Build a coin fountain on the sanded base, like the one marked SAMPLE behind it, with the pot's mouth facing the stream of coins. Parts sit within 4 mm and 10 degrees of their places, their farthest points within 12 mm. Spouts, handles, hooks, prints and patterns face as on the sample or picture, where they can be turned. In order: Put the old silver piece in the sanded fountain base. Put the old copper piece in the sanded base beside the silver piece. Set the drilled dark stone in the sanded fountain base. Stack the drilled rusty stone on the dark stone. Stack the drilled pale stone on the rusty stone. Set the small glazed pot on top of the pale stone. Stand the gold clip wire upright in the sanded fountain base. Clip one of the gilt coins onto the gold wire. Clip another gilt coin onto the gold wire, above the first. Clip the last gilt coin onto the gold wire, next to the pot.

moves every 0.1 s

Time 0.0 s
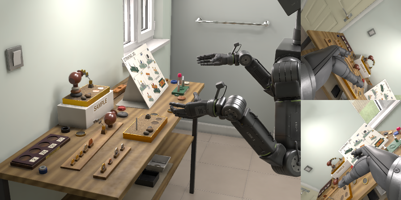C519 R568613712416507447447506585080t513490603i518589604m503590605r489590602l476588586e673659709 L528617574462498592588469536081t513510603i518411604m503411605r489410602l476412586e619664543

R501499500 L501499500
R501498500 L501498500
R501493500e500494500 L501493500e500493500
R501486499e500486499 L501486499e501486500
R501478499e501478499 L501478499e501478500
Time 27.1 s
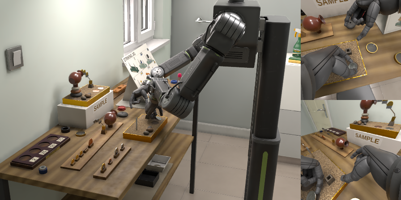C519 R485664682504574433400501495040t513503604i513575605m505536563r492534556l483533550e570600737 L508669667548579538587454483010t512477604i512444605m505464560r492466553l482467548e523619571

L490495501m500499503r500500502
L492489500m500500502e491494501
L495490499r500500501l500500501
L498493498r500500501
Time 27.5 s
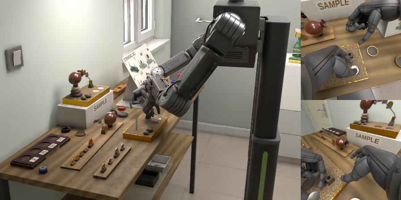C519 R485664682504574433400500495040t513503604i513575605m505536563r492534556l483533550e570600737 L505667667548579538587455483010t512477604i512444605m505464562r492466555l482467549e521617572

hold
hold
hold
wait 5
L500490498
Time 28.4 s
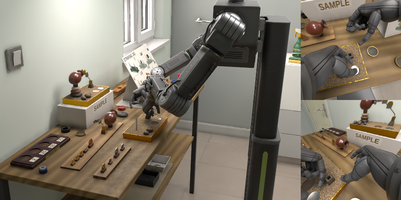C519 R485664682504574433400501495040t513503604i513575605m505536563r492534556l483533550e570600737 L505666667548579538587455483010t512477604i512444605m505464562r492466555l482467550e521617571

L498481495
L488476482501500502500
L478478467502501505500
L468482453503502507500
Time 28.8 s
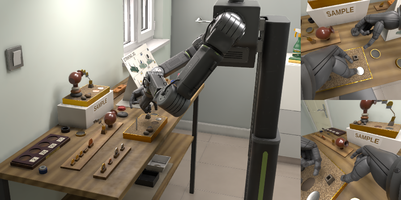C519 R485664682504574433400500495040t513503604i513575605m505536563r492534556l483533550e570600737 L500659661546580539589457482010t512477604i512444605m505464562r492466555l482467550e519615567

L463485447504502508500e494481449
L461487444504502509500e495478449
L461488444504502509500
L461488444504502509500
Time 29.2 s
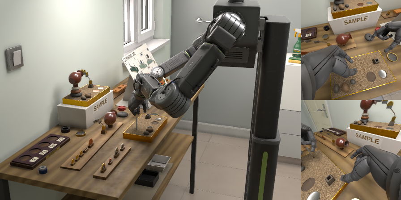C519 R485664681504574433400501495040t513503604i513575605m505536563r492534556l483533550e570600737 L487655644539582541592467479010t512477604i512444605m505464562r492466555l482467550e517609550

L461488445504502509500
L460489446504502509500
L458491447504502509500
L455495449504502509500
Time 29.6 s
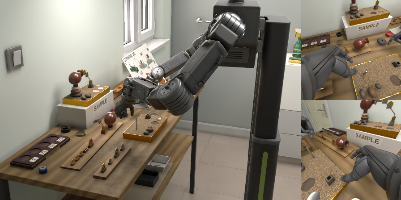C519 R485664681504574433400500495040t513503604i513575605m505536563r492534556l483533550e570600737 L473652627532584544594478475010t512477604i512444605m505464562r492466555l482467550e518601537

L452500452504502510500
L449507456503501510500
L447512460503501510500
L445516465504501510500
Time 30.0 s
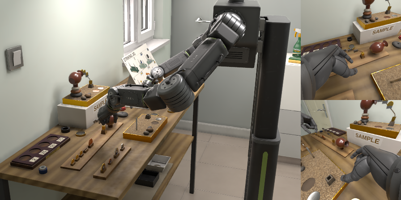C519 R485664681504574433400501495040t513503604i513575605m505536563r492534556l483533550e570600737 L456655613524585547595489472010t512477604i512444605m505464562r492466555l482467550e518596532

L446519469504502509500
L452521474503501509500
L461523478502501508500
L474525485
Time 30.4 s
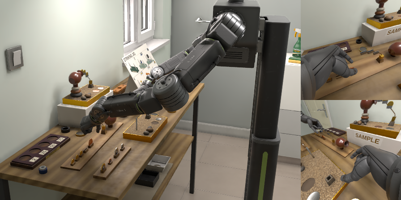C519 R485664681504574433400501495040t513503604i513575605m505536563r492534556l483533550e570600737 L439662604517585550595499470010t512477604i512444605m505464562r492466555l482467550e515598537

L485527492501500503500
L494525497
L499521500
L501513500
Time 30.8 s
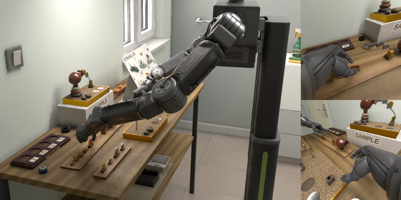C519 R485664681504574433400501495040t513503604i513575605m505536563r492534556l483533550e570600737 L436670603516585551595500470010t512477604i512444605m505464562r492466555l482467550e514602544

L501506501
hold
hold
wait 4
L502499501
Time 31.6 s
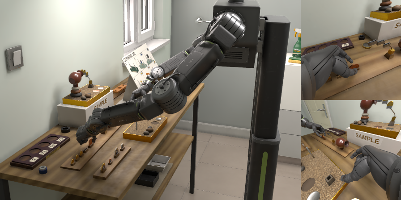C519 R485664681504574433400501495040t513503604i513575605m505536563r492534556l483533550e570600737 L436671603516585551596500470010t512477604i512444605m505464562r492466555l482467550e514603546

hold
hold
hold
L501500500t500498500i500504500
L501501501t501496500i501506500
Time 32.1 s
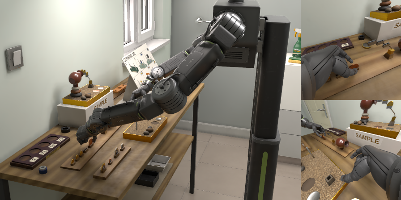C519 R485664681504574433400501495040t513503604i513575605m505536563r492534556l483533550e570600737 L437671603515585551596500470009t512476604i512445606m505464562r492466555l482467550e514603546

Lt500496500i501506500
Lt500496500i501506500
Lt500497500i501506500
Lt500497500i501506500
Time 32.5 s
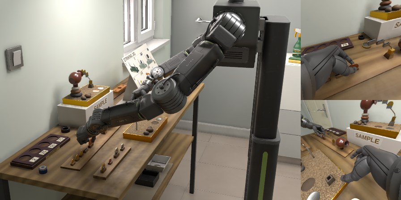C519 R485664681504574433400501495040t513503604i513575605m505536563r492534556l483533550e570600737 L437671604516585551596500470001t513472604i514452606m505464562r492466555l482467550e514604546

Lt500496500i501506499
Li500504499
Lt500496500
Lt500497499i500505499
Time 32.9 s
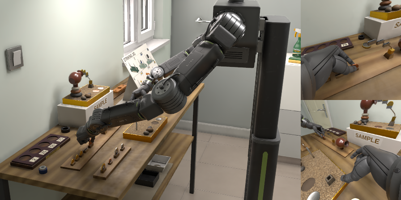C519 R485664681504574433400501495040t513503604i513575605m505536563r492534556l483533550e570600737 L437671604516585551596500470000t513469605i514456606m505464562r492466555l482467550e514604546

Lt501493497i502509496m500500498r500500498l500500499
Lt501490496i502514495m500500497l500500498
Lt501489496i502511496r500500498l501500498
Lt501488495m500500497r500500498l501500498
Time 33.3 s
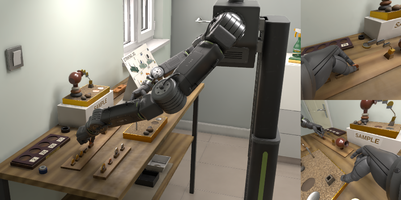C519 R485664681504574433400501495040t513503604i513575605m505536563r492534556l483533550e570600737 L436671604516585551596500470000t513470604i514460605m505464560r492466553l482467548e514604546

L502497499i501509496m500500497r500500498l501500498
L502495499t501488496i501509496r500500498
L501491498m500500497r500500498l500500498
L501488498e497492493
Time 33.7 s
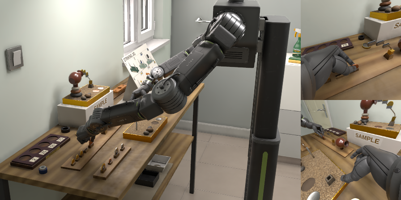C519 R485664681504574433400501495040t513503604i513575605m505536563r492534556l483533550e570600737 L437670604515585551596500471000t513469604i514459605m505464556r492466551l483467546e514603545

L506481497500500499500m500500498r500500498l500500498e498487484
L515473497499500498500
L530470499498500496500m500499498r500499498l500499498
L545471503497499494500
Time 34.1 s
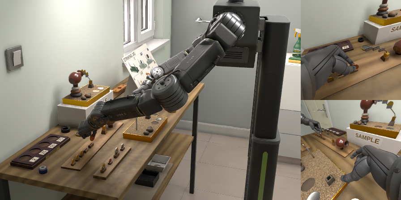C519 R485664681504574433400501495040t513503604i513575605m505536563r492534556l483533550e570600737 L440663603517585550596498471000t512468604i514458605m505463554r492466549l482467544e514598537

L556477511497498492500
L560484521497498490500
L560491530497498490500r500499499l500499500
L557495537496498490500
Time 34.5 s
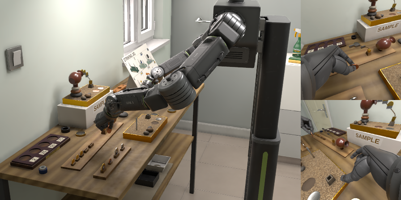C519 R485664681504574433400501495040t513503604i513575605m505536563r492534556l483533550e570600737 L458657607524585547596488473000t512468604i514458605m505463553r492465548l482466543e519593528

L555498540496498490500
L554499541496498490500
L554499541497498490500
L553499541497498491500
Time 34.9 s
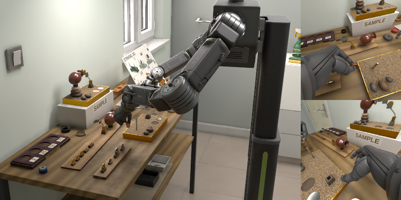C519 R485664681504574433400501495040t513503604i513575605m505536563r492534556l483533550e570600737 L476657620532584544594477476000t512468604i514458605m505463553r492464547l482465543e521598530

L553500542497498490500
L551500544496498490500
L549503546496498490500
L544505549496499491500e496525541
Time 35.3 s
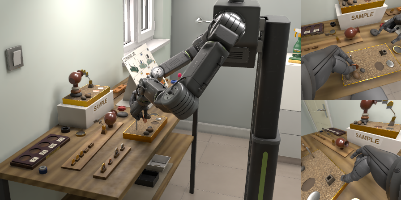C519 R485664681504574433400501495040t513503604i513575605m505536563r492534556l483533550e570600737 L493657634540582541592466480000t512468604i514458605m505463553r492464547l482465543e522606539

L537509550497499491500e495523546
L527511549497499492500
L517514542497499494500
L510517531498499496500
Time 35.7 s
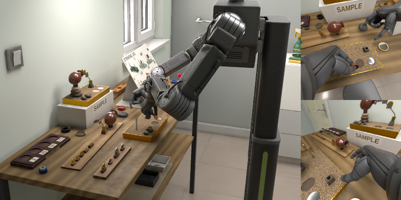C519 R485664682504574433400501495040t513503604i513575605m505536563r492534556l483533550e570600737 L504660650547579539588456483000t512468604i514458605m505463553r492464547l482465543e521613554

L506518519499499497500
L504518509
L502513502
L501508500
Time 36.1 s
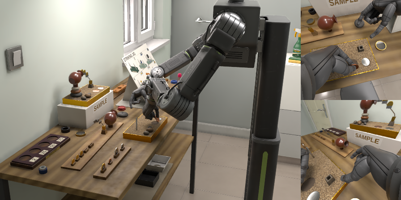C519 R485664682504574433400500495040t513503604i513575605m505536563r492534556l483533550e570600737 L505666655549579538587454484000t512468604i514458605m505463553r492464547l482465543e522616560

hold
Lt503490497
hold
hold
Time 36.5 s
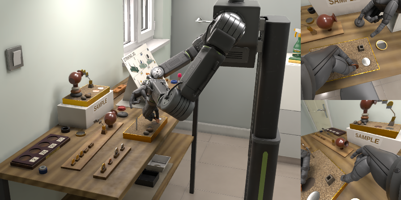C519 R485664682504574433400501495040t513503604i513575605m505536563r492534556l483533550e570600737 L505667655549579538587454484000t513468604i514458605m505463553r492464547l482465543e522616560

hold
hold
L500500498
hold
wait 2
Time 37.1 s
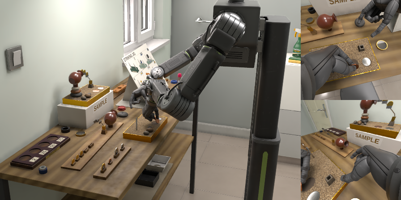C519 R485664682504574433400501495040t513503604i513575605m505536563r492534556l483533550e570600737 L505667655549579538587454484000t513468604i514458605m505463553r492464547l482465543e522616560

hold
L501501498t501495498i501505498
L501502498t499500500i500501500
L501503498t500501500i500499500
Lt500502500i500499500
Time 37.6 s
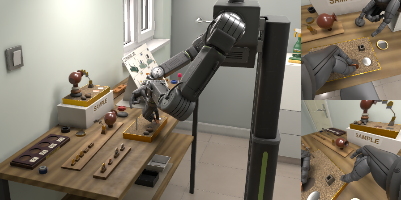C519 R485664682504574433400501495040t513503604i513575605m505536563r492534556l483533550e570600737 L505668654549579538587454484000t512470604i514457605m505463553r492464547l482465543e522616559

Lt501502500i500498500
L501500500t500502500i499496500
Lt500508500i498485499m500501503r500500501l500500501
L501499501t500510500i498481498m500500505r500502505l501502503
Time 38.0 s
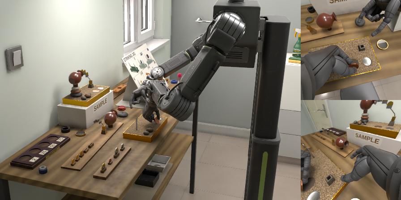C519 R485664682504574433400501495040t513503604i513575605m505536563r492534556l483533550e570600737 L505668655549579538587454484005t512475604i513452606m505463555r492464548l482465544e523616560

L499500501t500506500i499488499m500500505l500502504
L496500502t501500500i499496500r500501503l500501502
L492501503t500497500i500502501m500500502r500500502l500500501
L489500503m500500502l500500501
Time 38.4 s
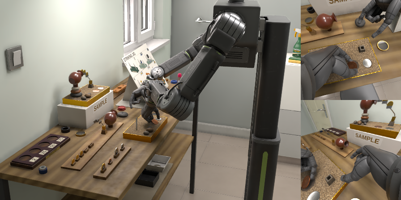C519 R485664682504574433400501495040t513503604i513575605m505536563r492534556l483533550e570600737 L504669656549579538587454484012t513478604i512444605m506463559r492466553l482467547e522616561

L490494502r500500502
L492489500m500500502l500500501
L495489499r500500502l501500503
L498493499m500500502
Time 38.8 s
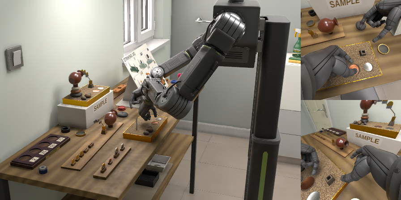C519 R485664682504574433400501495040t513503604i513575605m505536563r492534556l483533550e570600737 L501666656549579538587454484010t513477604i513444605m506463561r492466555l482467549e520615561

hold
hold
hold
L504502491
L508505483
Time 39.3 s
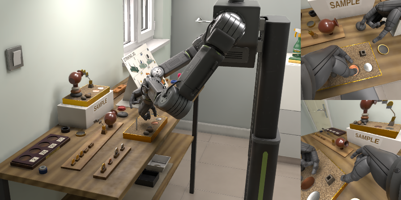C519 R485664682504574433400501495040t513503604i513575605m505536563r492534556l483533550e570600737 L501666656549579538587454484010t513477604i513445605m506463562r492466555l482467550e520615561

L511508476e506498478
L512510476
L509509482
L507508491
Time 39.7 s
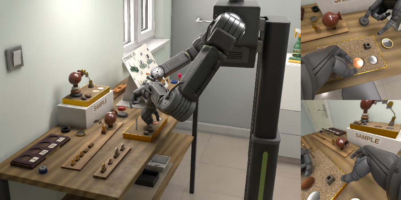C519 R485664681504574433400501495040t513503604i513575605m505536563r492534556l483533550e570600737 L504669649548579538587454484010t513477604i513445605m506463562r492466555l482467550e523615554

L504505498
L504502503
L504501505
L504501506i500498501
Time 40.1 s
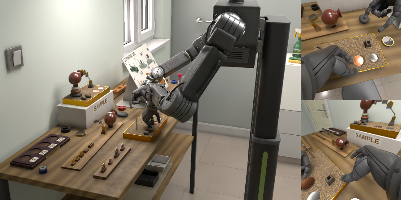C519 R485664682504574433400501495040t513503604i513575605m505536563r492534556l483533550e570600737 L505670649549579538587454484010t513477604i513446605m506463562r492466555l482467550e523615554

L503501506
L503500505i499497501
L502499503i499496501
L502496502i499495501
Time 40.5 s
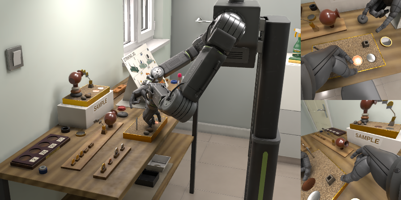C519 R485664681504574433400501495040t513503604i513575605m505536563r492534556l483533550e570600737 L506670650549579538587454484009t513477604i513447605m506463562r492466555l482467550e523616556

L500492501i499495501
L499488501i499495501
L499489500i500499500
Li500502499
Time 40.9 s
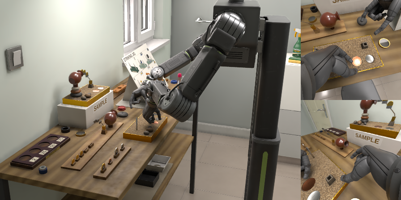C519 R485664682504574433400501495040t513503604i513575605m505536563r492534556l483533550e570600737 L505667651549579538587454484012t513477604i512442606m506463562r492466555l482467550e523615556

hold
Li500501500
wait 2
L502500510
L503501521
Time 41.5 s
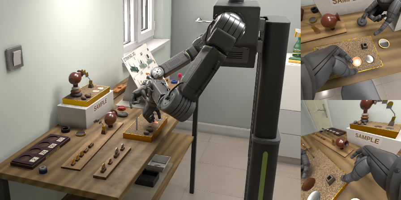C519 R485664682504574433400501495040t513503604i513575605m505536563r492534556l483533550e570600737 L505667651549579538587454484011t513477604i512444606m506463562r492466555l482467550e523615556

L507504528
L510507526
L510508518
L508507511
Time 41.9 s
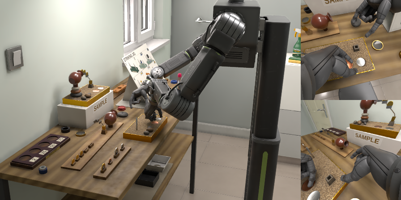C519 R485664682504574433400501495040t513503604i513575605m505536563r492534556l483533550e570600737 L508668660549579538587454484011t513477604i512444606m506463562r492466555l482467550e523618564

R501499498 L505504506
L504502505
L503501505
L504500505
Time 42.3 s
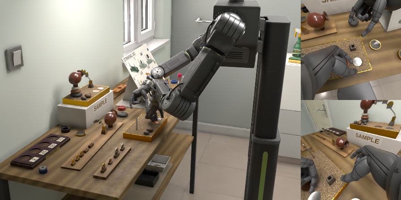C519 R485664681504574433400501495040t513503604i513575605m505536563r492534556l483533550e570600737 L509670662549579538587454484010t513477604i513445605m506463562r492466555l482467550e524619567

L504500504
L504499503i500498500
L503498502
L502496501i500498500
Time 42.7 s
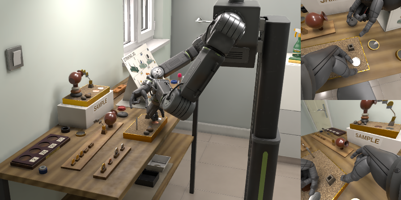C519 R485664681504574433400501495040t513503604i513575605m505536563r492534556l483533550e570600737 L510669664549579538587454484010t513477604i513445605m506463562r492466555l482467550e524619568

L501492500
L500489500e494496499
L500490499i500501500
hold
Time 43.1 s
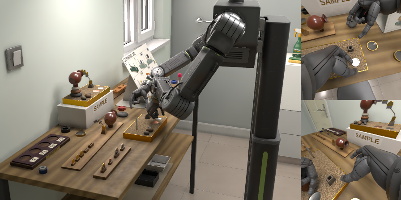C519 R485664681504574433400500495040t513503604i513575605m505536563r492534556l483533550e570600737 L510667664549579538587454484011t513477604i513444605m506463562r492466555l482467550e523618568

hold
hold
hold
R499500501500503500500t500495500i500505500 L500491496501500501500
R498501503500507500500t500490500i500511500 L497483490501499502500
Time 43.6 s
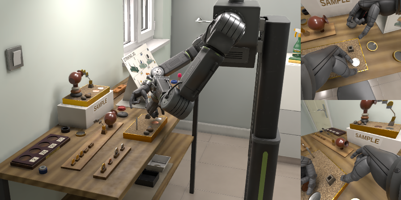C519 R485664682503574433400501496042t513502604i513576605m505536563r492534556l483533550e570600737 L510666664549579538587454484010t513477604i513445605m506463562r492466555l482467550e523618567

R496503506501513500500t500489499i500511499 L489479474503497506500
R494503507501517500500 L482480458505495509500
R493503507501520500500 L476482445506494512500
R492503507500521500500 L474483439507494513500e510481437
